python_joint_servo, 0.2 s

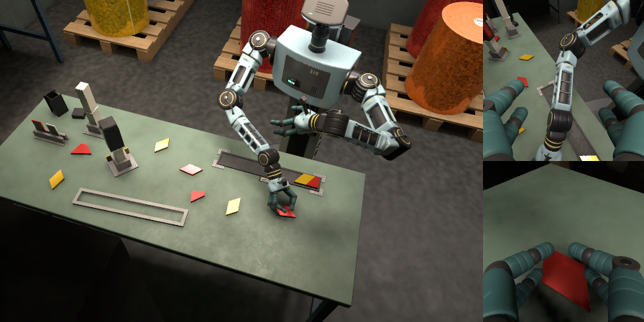R joints 54 7 -84 76 -150 27 -60, 530 182 30, 47 70 -54, 83 -56 0, 15, tips 19 -18 128, 19 13 127, -19 33 131, -19 -33 131. L joints 83 46 -54 97 -48 85 -136, 422 64 390, -22 -79 -57, -96 27 0, 89, tips 19 53 131, 19 -53 131, -19 -53 131, -19 53 131. Torso joints 640. Base. Camera 1254 347 1297, -53 -28 -80, -53 85 5
right.servo_j([0.939, 0.128, -1.471, 1.320, -2.621, 0.475, -1.054])
right.gripper.move(0.015)
right.move_thumb(0.019, -0.018, 0.128)
right.move_index(0.019, 0.013, 0.127)
right.move_middle(-0.019, 0.033, 0.131)
right.move_ring(-0.019, -0.033, 0.131)
left.servo_j([1.452, 0.802, -0.944, 1.701, -0.840, 1.476, -2.368])
left.gripper.move(0.089)
left.move_thumb(0.019, 0.053, 0.131)
left.move_index(0.019, -0.053, 0.131)
left.move_middle(-0.019, -0.053, 0.131)
left.move_ring(-0.019, 0.053, 0.131)
torso.move(0.640)
base.move(0.000, 0.000, 0.000)

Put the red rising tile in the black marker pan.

right.servo_j([0.981, 0.165, -1.469, 1.404, -2.570, 0.520, -1.063])
right.gripper.move(0.045)
right.move_thumb(0.019, -0.030, 0.131)
right.move_index(0.019, 0.031, 0.132)
right.move_middle(-0.019, 0.030, 0.131)
right.move_ring(-0.019, -0.030, 0.131)
left.move_middle(-0.019, -0.052, 0.131)
left.move_ring(-0.019, 0.052, 0.131)
base.move(0.000, 0.000, -0.001)
